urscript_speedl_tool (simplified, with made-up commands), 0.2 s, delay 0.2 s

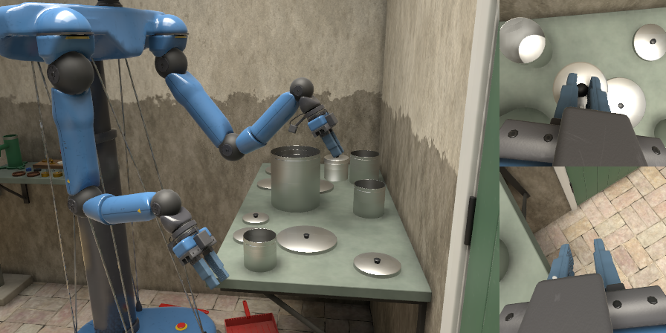R -93 548 920, 57 74 -36, -53 0 -85, 30. L 264 337 1300, 47 85 -23, -44 0 -90, 16. Base. Camera 584, -1 28 96, 100 3 0

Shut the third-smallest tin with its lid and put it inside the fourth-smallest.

right: speedl(in_tool([0.000, 0.000, 0.000, 0.00, 0.00, 0.00]), a=5)
right: rq_move(175)
left: speedl(in_tool([-0.027, 0.251, -0.003, -0.25, 0.02, 0.35]), a=5)
left: rq_move(254)
set_base([0.000, 0.000, 0.00])
